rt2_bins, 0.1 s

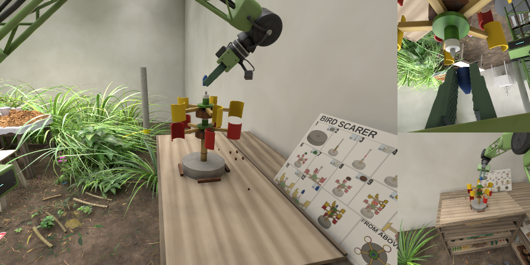R 820 290 350, -64 27 -72, -31 -95 -8, 18. Base. Camera 747 -417 413, 7 95 -32, 100 -7 3

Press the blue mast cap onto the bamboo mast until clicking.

0 129 131 123 124 130 125 255 128 128 128
